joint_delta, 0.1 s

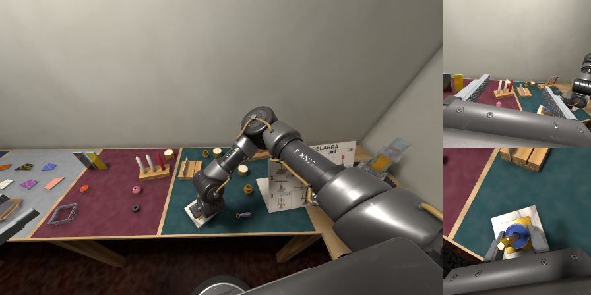R joints 87 -2 -127 110 -53 -43 -7, 456 -5 875, 44 19 -88, 40 -92 0, 46. L joints -16 39 60 137 -63 12 -102, 400 404 1189, 84 -54 -7, -54 -84 4, 110. Torso joints 819. Base. Camera 131 -21 1520, 71 -18 -68, -25 -97 0

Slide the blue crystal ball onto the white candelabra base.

R498502502501499497497495 L500499500500500500499500 B500500500
